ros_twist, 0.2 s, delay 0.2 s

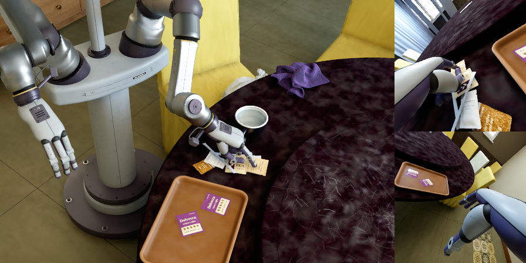R 558 -378 233, 0 0 -100, 100 9 0, 106, tips 16 -12 136, 28 115 137, 6 116 138, -18 116 134. L 659 111 7, 2 9 -100, -64 -77 -9, 0, tips 36 -86 104, 29 -125 133, 6 -28 84, -11 -24 77. Camera 1438 -583 1128, -58 42 -69, 56 83 3

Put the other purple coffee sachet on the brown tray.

right_twist: {linear: {x: 0.000, y: 0.000, z: 0.000}, angular: {x: 0.00, y: 0.00, z: 0.00}}
right_gripper: {position: 0.106}
right_thumb: {thumb_x: 0.000, thumb_y: 0.000, thumb_z: 0.000}
right_index: {index_x: 0.000, index_y: 0.000, index_z: 0.000}
right_middle: {middle_x: 0.000, middle_y: 0.000, middle_z: 0.000}
right_ring: {ring_x: 0.000, ring_y: 0.000, ring_z: 0.000}
left_twist: {linear: {x: -0.006, y: -0.019, z: 0.005}, angular: {x: 0.00, y: 0.00, z: 0.00}}
left_gripper: {position: 0.000}
left_thumb: {thumb_x: 0.000, thumb_y: 0.000, thumb_z: 0.000}
left_index: {index_x: 0.000, index_y: 0.000, index_z: 0.000}
left_middle: {middle_x: 0.000, middle_y: 0.000, middle_z: 0.000}
left_ring: {ring_x: 0.000, ring_y: 0.000, ring_z: 0.000}
